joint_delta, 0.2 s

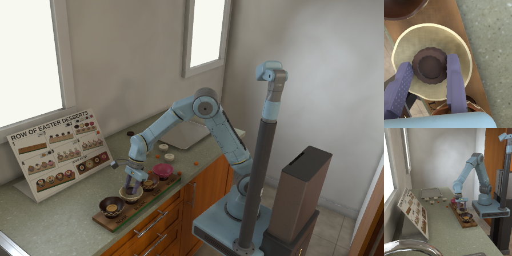R joints -45 27 -9 110 33 42 85, 425 366 82, -1 42 -91, 100 -5 -4, 43. Torso joints 511. Base. Camera -422 1034 884, 56 -71 -43, -76 -64 7

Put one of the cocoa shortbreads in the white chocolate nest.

R509511512510526478481498 B500500500
